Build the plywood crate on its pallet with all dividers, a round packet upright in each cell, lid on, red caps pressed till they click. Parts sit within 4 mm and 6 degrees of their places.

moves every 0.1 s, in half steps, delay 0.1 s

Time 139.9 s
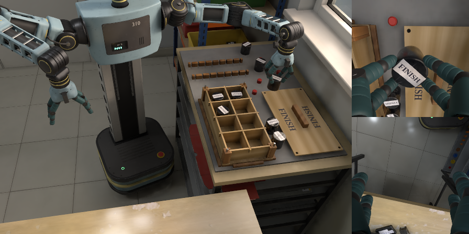C547 R412695437500600500590500543112t519434631i519566631m481566631r481434631e348627478 L610708504500600501599500517033t519524631i519475631m481475631r481524631e571669569

L418494381
L418494381
L420494382
L420496382
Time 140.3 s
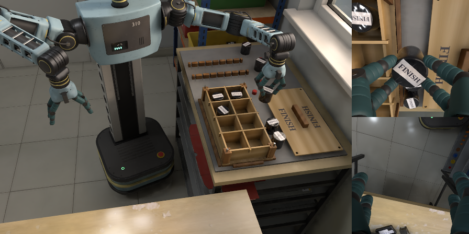C547 R412695437500600500590500543112t519434631i519566631m481566631r481434631e348627478 L596707484500600501599500517033t519524631i519475631m481475631r481524631e571673555

L420494384e474498397
L425496390e472482409
L433500404
L451520432
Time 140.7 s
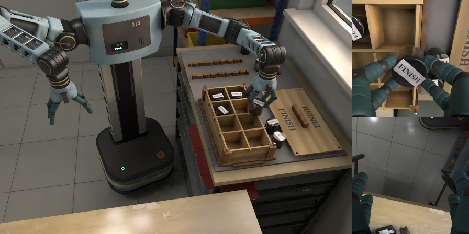C547 R412695437500600500590500543112t519434631i519566631m481566631r481434631e348627478 L582707463500600501599500517033t519524631i519475631m481475631r481524631e566672534

L471542462
L486566484
L495580495
L498576500
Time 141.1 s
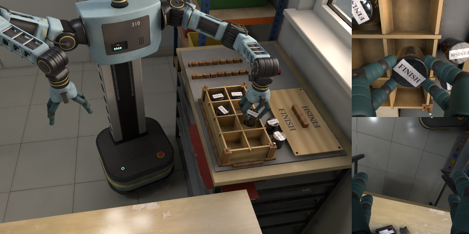C547 R412695437500600500590500543112t519434631i519566631m481566631r481434631e348627478 L578716457500600501599500517033t519524631i519475631m481475631r481524631e564675531

L500564502
L500544502
L499530504
hold
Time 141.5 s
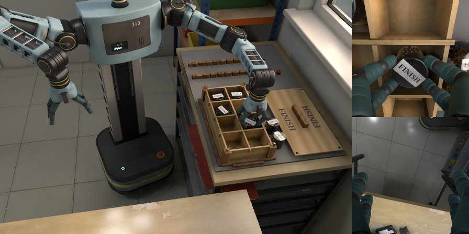C547 R412695437500600500590500543112t519434631i519566631m481566631r481434631e348627478 L578725457500600500599500517033t519524631i519475631m481475631r481524631e563678532

hold
L498502502
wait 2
Lt500495499i500509498m500509498r500492498
L498504502t500499500i500499500m500499500r500499500
L500502502t500502500i500498500m500498500r500502500
Lt500504500i500495500m500495500r500504500
L500500502t500505500i500495500m500495500r500505500
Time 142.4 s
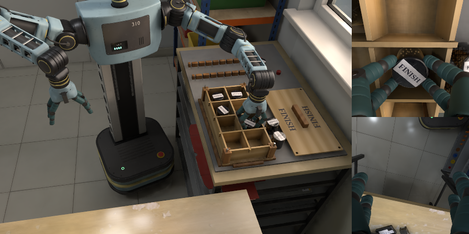C547 R412695437500600500590500543112t519434631i519566631m481566631r481434631e348627478 L578726457500600500599500517034t519525631i519474631m481475631r481524631e563679532

hold
L500498502t500506500i500494500m500494500r500506500
L500496502i500493500m500493500
L500484502t500505500i500493500m500493500r500506500
